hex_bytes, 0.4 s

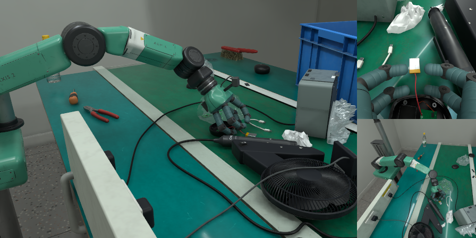R 173 405 862, 61 74 -29, -43 0 -90, 22, tips 18 -19 131, 18 19 130, -18 19 130, -18 -19 130. Camera 420, -1 39 92, 100 4 0

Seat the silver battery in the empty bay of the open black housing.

8E57F67C67DE84C840D3E800800800800800800800800800800800800
